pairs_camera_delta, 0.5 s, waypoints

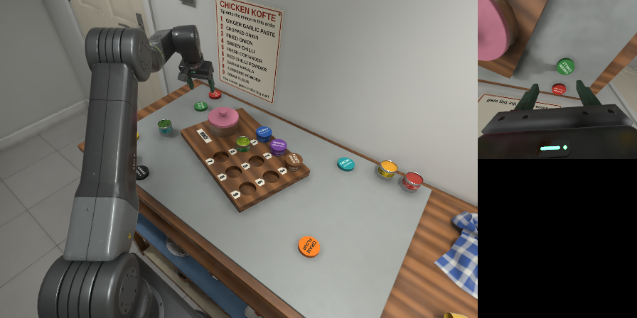R -141 -275 1070, 9 45 89, -96 -19 19, 74. Base. Camera 701, 0 -70 -71

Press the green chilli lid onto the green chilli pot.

position x=-19 y=+24 z=+67 rotation rx=+1.5 ry=+0.1 rz=-0.1 | base forward=+0 left=+0 turn_left=+0.0
